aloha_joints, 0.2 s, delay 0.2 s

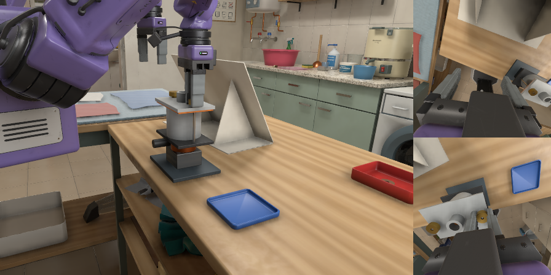R joints 150 46 46 124 -28 -90 103, 392 -176 190, 0 0 -100, -32 -95 0, 24. L joints 155 19 34 95 -4 -89 62, 490 145 259, 0 0 -100, 0 -100 0, 94. Torso joints 672. Base. Camera -65 -711 328, 65 70 -31, 74 -68 2
[2.698, 0.327, 0.598, 1.651, -0.064, -1.558, 1.074, 1.00, 2.625, 0.799, 0.800, 2.162, -0.491, -1.567, 1.793, 0.26, 0.672, 0.000, 0.000, 0.000]

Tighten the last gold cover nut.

[2.697, 0.327, 0.598, 1.653, -0.065, -1.556, 1.074, 1.00, 2.710, 0.736, 0.706, 2.162, -0.452, -1.489, 2.180, 0.38, 0.673, 0.000, 0.000, 0.000]
